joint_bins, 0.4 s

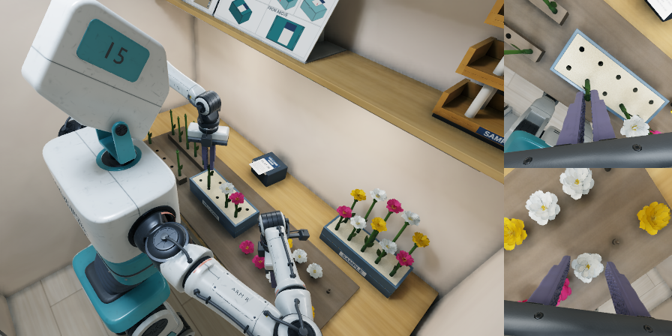R joints 100 83 -111 137 73 -84 103, 326 -353 64, 12 -13 -98, -74 -67 0, 58. L joints 122 22 -107 108 -63 78 -59, 378 56 202, 0 0 -100, 67 -74 0, 11. Torso joints 398. Base. Camera -105 -583 945, 55 49 -68, 72 -69 9

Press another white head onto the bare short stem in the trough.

118 125 123 125 116 137 132 100 122 127 124 132 121 122 132 14 128 128 128 128
